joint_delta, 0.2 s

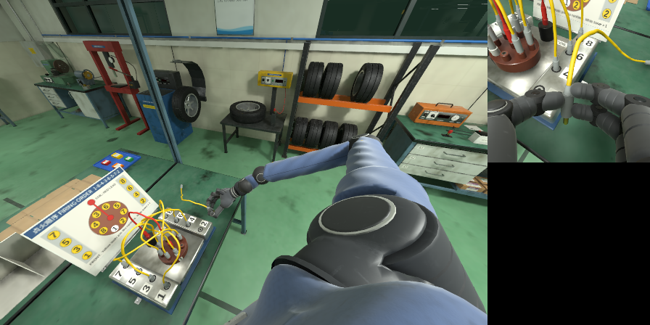R joints 43 72 -78 118 -17 -4 147, 648 -253 964, 44 65 -62, 83 -55 1, 6, tips 0 -17 159, 15 11 160, -15 14 160. Torso joints 906. Base. Head -40 39. Camera 120 -64 1732, 59 -49 -64, -64 -77 0

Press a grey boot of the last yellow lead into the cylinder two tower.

R438497497531622511445494t500517488i500485491m500483491 B500500500 E500500
